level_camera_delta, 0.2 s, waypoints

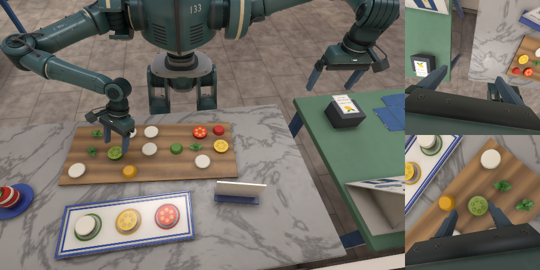R -284 651 413, -22 91 -36, -85 0 53, 70. L 391 436 497, 0 100 0, -100 0 -6, 110. Base. Camera 1585, 2 82 58, 100 -3 0

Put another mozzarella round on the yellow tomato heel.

R508513550501512500500 L500500500 B500500500
